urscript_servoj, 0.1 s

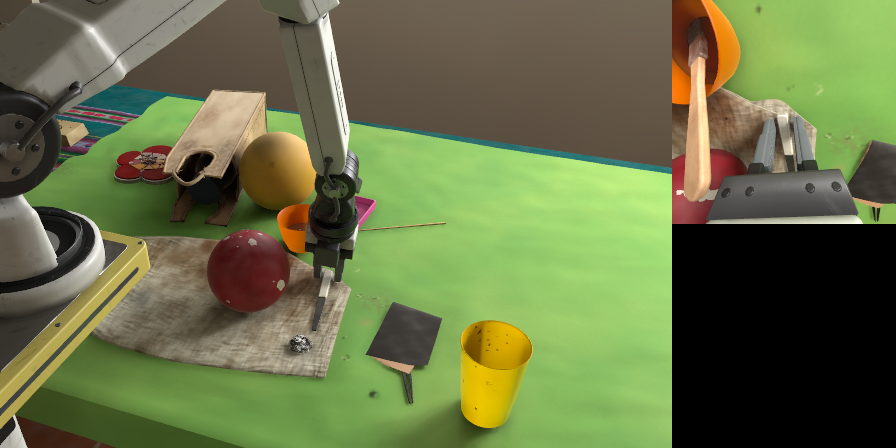R joints 26 62 105 51 13 -85, 498 -151 22, 15 13 -98, 17 -98 -10, 20. Camera -277 -435 660, 78 28 -56, 33 -94 0
servoj([0.4522, 1.0790, 1.8306, 0.8872, 0.2342, -1.4832])
rq_move(180)

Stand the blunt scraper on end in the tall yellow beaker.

servoj([0.4526, 1.0789, 1.8305, 0.8857, 0.2347, -1.4817])
rq_move(255)
